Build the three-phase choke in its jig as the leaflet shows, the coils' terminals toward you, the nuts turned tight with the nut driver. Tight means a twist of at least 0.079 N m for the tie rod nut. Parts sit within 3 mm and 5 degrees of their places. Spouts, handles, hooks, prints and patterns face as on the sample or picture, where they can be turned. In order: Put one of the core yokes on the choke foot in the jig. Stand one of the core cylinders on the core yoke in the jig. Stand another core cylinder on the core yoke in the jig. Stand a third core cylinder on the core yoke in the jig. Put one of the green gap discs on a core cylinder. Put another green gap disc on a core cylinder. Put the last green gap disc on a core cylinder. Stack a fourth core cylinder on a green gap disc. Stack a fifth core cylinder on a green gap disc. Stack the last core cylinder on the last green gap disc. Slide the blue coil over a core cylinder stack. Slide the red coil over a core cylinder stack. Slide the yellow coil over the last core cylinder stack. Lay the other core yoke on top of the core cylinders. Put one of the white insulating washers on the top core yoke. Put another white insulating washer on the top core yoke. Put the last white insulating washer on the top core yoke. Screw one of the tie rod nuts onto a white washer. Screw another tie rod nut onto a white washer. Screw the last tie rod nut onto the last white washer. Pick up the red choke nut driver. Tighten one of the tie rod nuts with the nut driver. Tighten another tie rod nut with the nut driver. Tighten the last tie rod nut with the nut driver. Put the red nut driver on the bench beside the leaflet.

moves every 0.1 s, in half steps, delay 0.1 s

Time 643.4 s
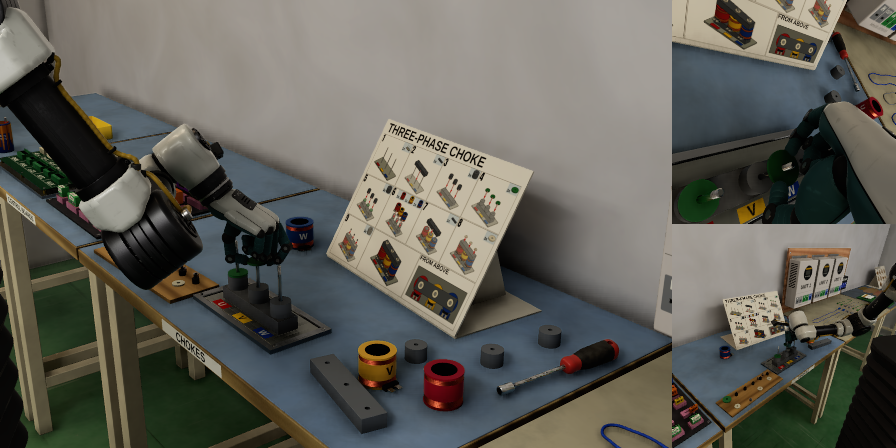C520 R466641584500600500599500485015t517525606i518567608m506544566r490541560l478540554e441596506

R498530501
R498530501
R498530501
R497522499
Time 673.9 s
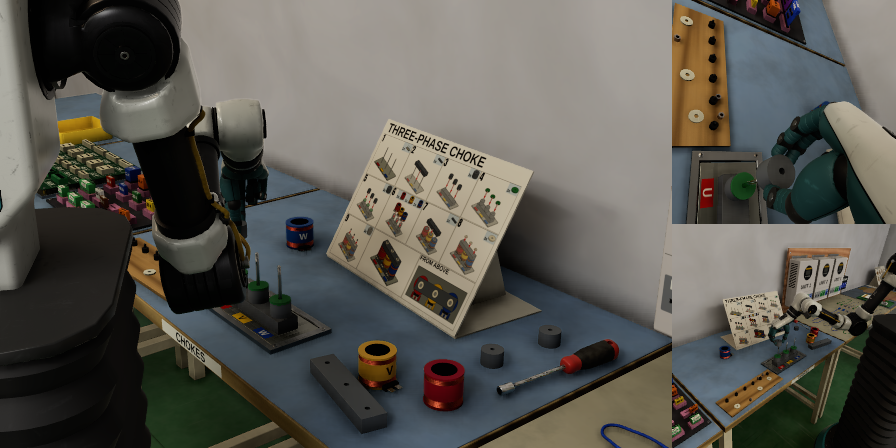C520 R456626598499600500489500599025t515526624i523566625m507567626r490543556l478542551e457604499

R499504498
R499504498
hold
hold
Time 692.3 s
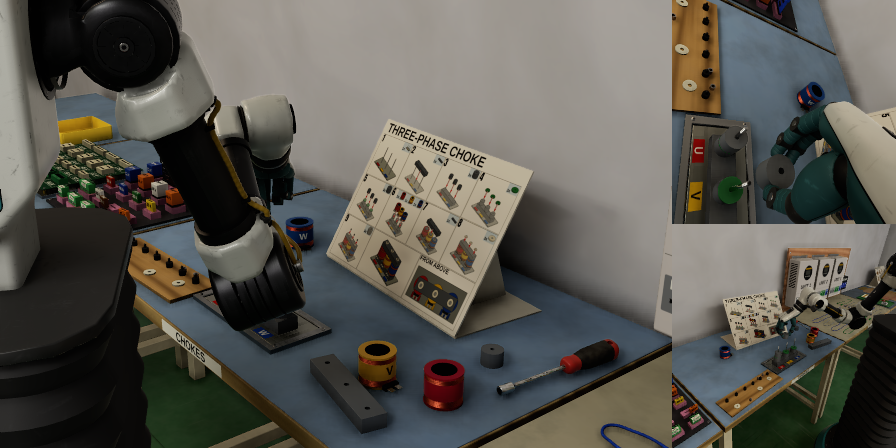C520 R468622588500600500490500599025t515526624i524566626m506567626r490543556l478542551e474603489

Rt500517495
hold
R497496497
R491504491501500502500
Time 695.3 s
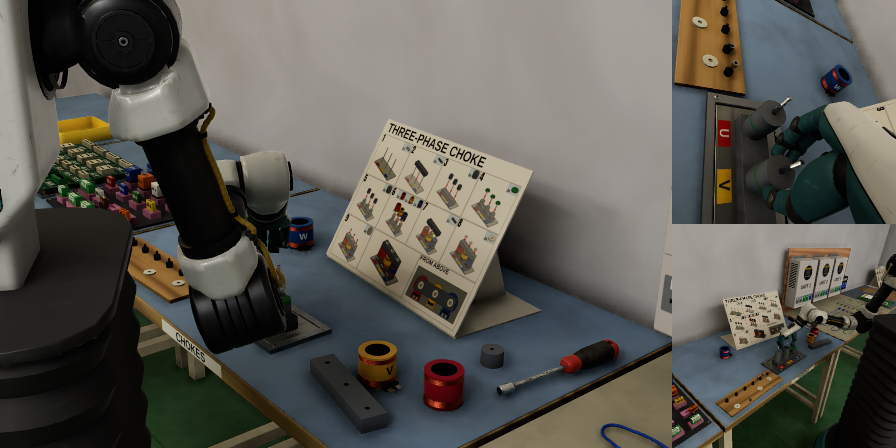C520 R466642585498600501490499599027t515525624i524566625m506567626r490543556l478542551e469606481

Rt500496500i500505500m500505500
Rt500494500i500508500m500507500r500498504l501498502
Rt500497500i500505500m500505500l501497503
Rm500502500r500498507l501498506
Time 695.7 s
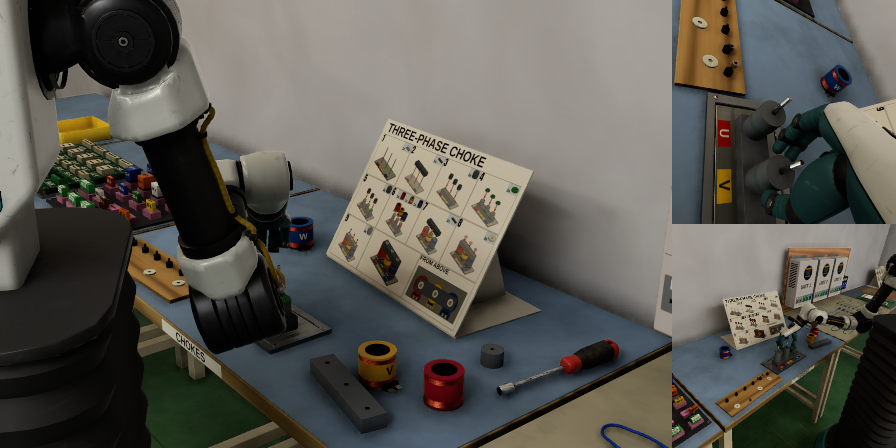C520 R466642584498600501490499599040t515519624i524574625m506574626r490541559l479540553e469606481

Rr500500504
Rr500500504
Rl500500502
Rr500500502l500500502
Rr500500502
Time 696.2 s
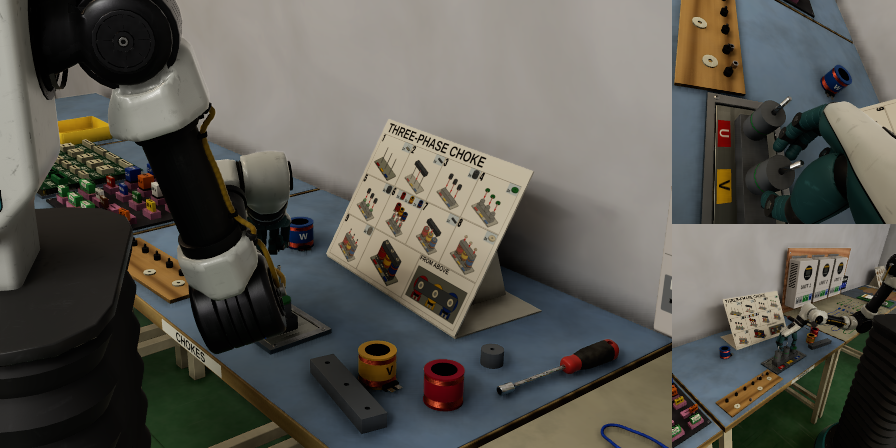C520 R466642585498600501490499599040t515519624i524574625m506574626r490541564l479539559e469606481

Rt500495500i499505500m500505500
R499480498r500499501
R499460498
R502438499500502500500i500501500
R509426496500508500500
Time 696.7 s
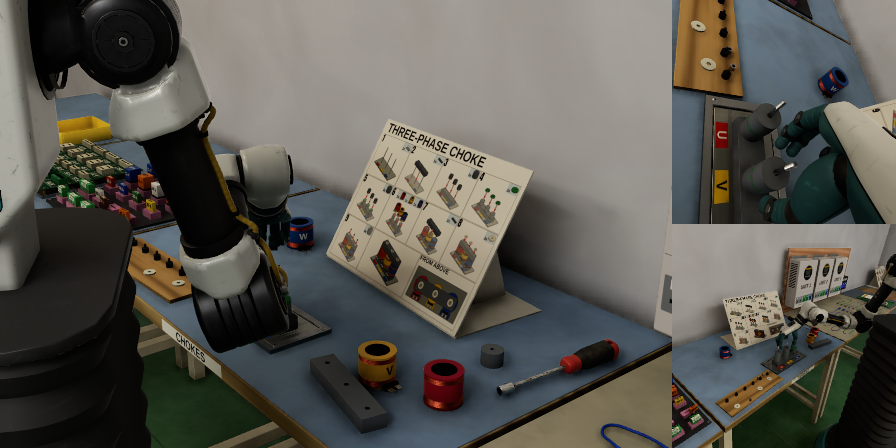C520 R466638584498600501490499599049t514515624i523579625m506579626r490540566l479539559e470606482

R526440486500520500500
R546464477500532500500
R560480468499538498500
R568486467499540498500
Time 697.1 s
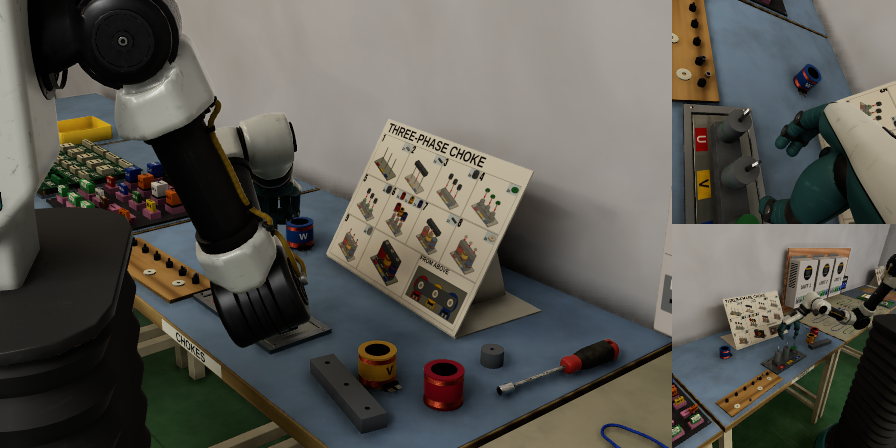C520 R471627582498600501503499600049t515515624i523579625m506579626r490540566l479539559e477604481

R574494464499540498500
R577500463500538500500
R582504458500540500500
R585508459500540500500
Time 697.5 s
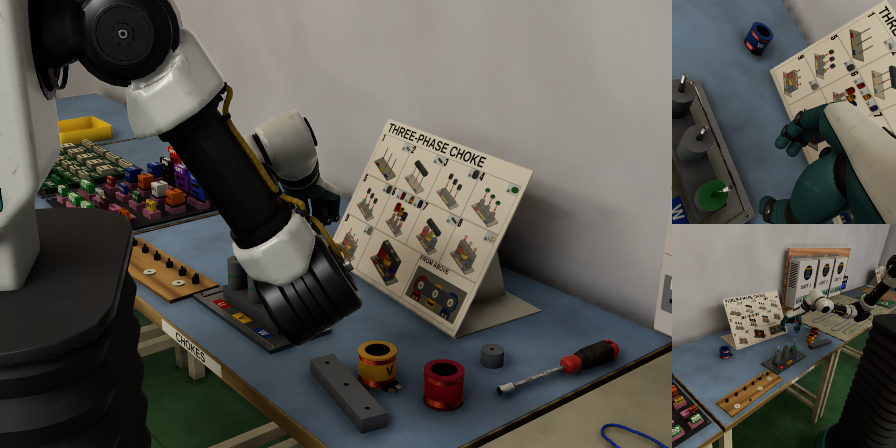C520 R487626574499600501531499595049t515515624i523579625m506579626r490540566l479539559e492597473

R588512458499540498500
R590516457499540498500
R590518457500540500500
R592522456498540501500
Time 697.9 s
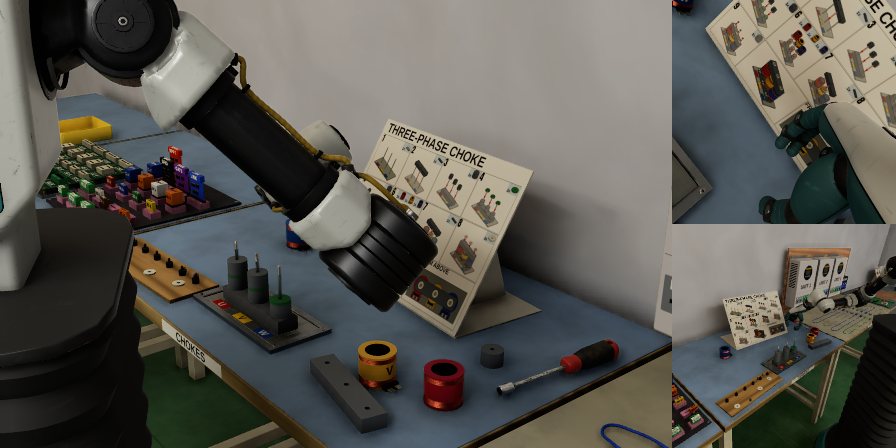C520 R509629564500600501560499580049t515515624i523579625m506579626r490540566l479539559e514576464

R590524457498540501500
R588526458500540500500
R585526459499540498500
R583528460499540498500
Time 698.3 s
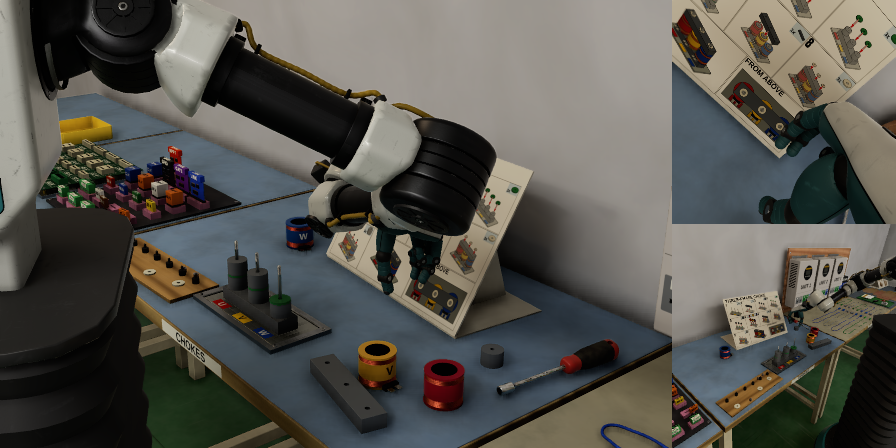C520 R526634556499600501578500563049t515515624i523579625m506579626r490540566l479539559e523561464

R579528462500540500500
R576528463500540500500
R570528466500540500500
R563528469497538499500
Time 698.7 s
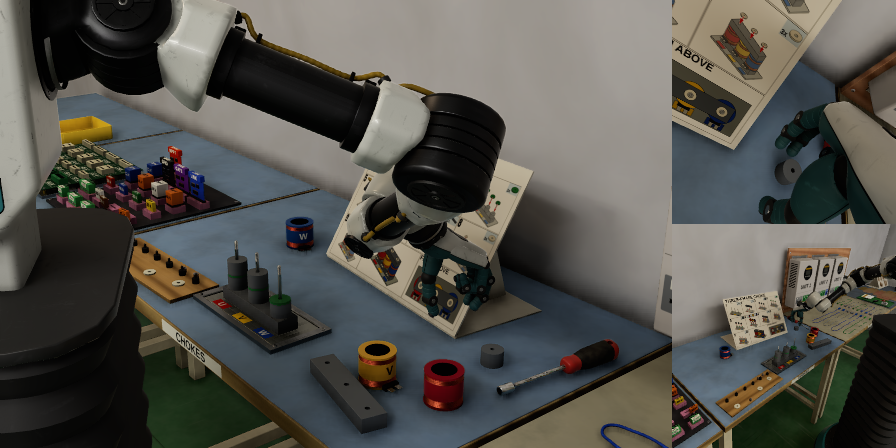C520 R543641548500600501593500538049t515515624i523579625m506579626r490540566l479539559e525558464

R550524475497534499500
R534518482500526500500
R517510490500516500500
R505500496499506498500
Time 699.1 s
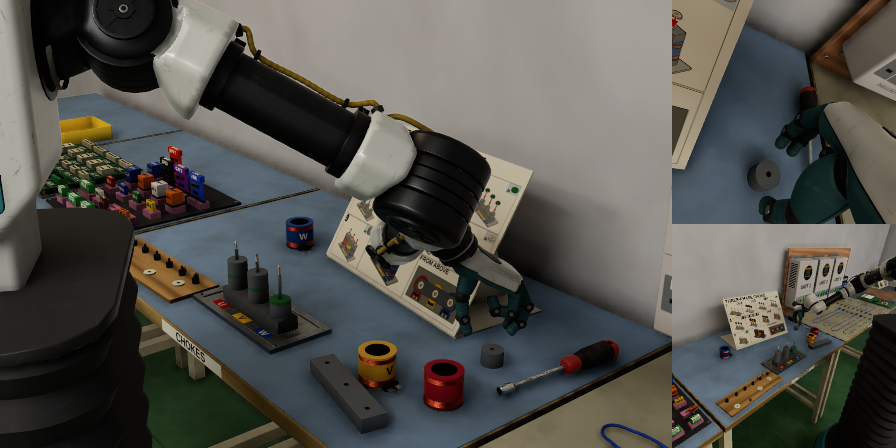C520 R554647543499600500599501514049t515515624i523579625m506579626r490540566l479539559e521567464

hold
hold
hold
hold
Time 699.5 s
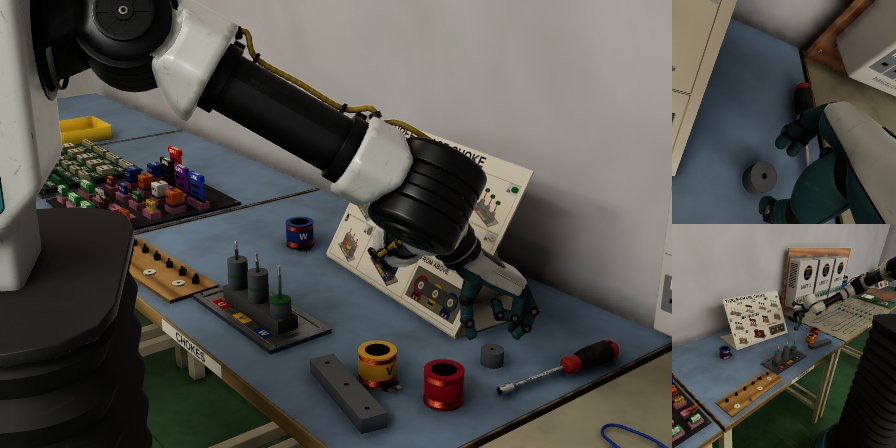C520 R555647542500600500599500512049t515515624i523579625m506579626r490540566l479539559e520568464

R499496503
R497496503
hold
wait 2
R500510500
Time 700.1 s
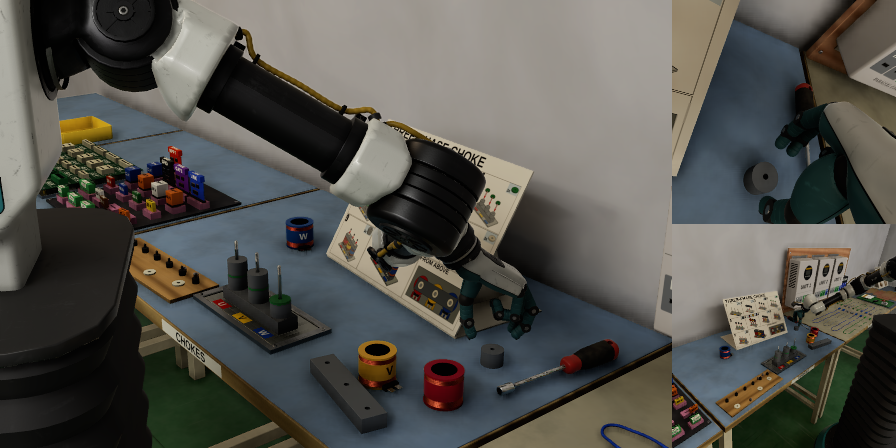C520 R555647542500600500599500512049t515515624i523579625m506579626r490540566l479539559e520568464

R500526500
R497532499
R497528499
R497520499
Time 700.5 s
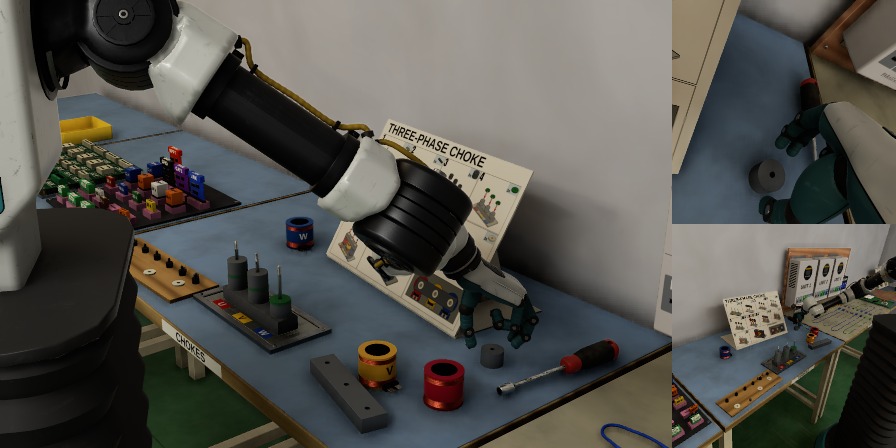C520 R555652542500600500599500512049t515515624i523579625m506579626r490540566l479539559e516575464

R497514499
hold
R498500501
hold
